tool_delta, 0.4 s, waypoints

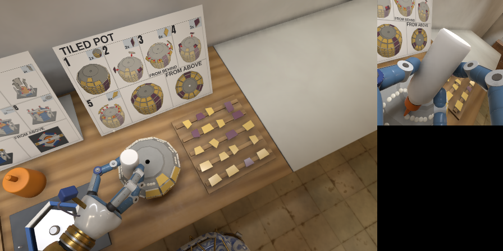R -95 502 110, 51 17 84, 85 1 -52, 40, tips 0 -35 146, 20 13 146, -22 12 144. Base. Camera 713, 5 91 40, 100 -5 0

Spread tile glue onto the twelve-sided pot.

R502486503500500500485t500515495i496489497m499494499
